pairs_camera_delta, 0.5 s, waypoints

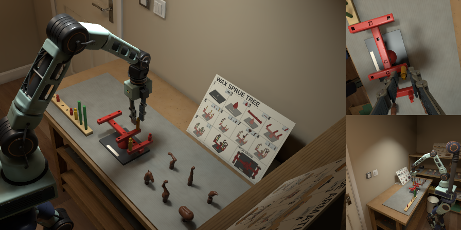R -144 11 1538, -7 77 63, 76 -37 53, 27. Base. Camera 1164, 8 -77 -63

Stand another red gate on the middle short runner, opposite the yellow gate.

position x=-32 y=-62 z=-20 rotation rx=+0.1 ry=+0.0 rz=+0.0 | base forward=+0 left=+0 turn_left=+0.0
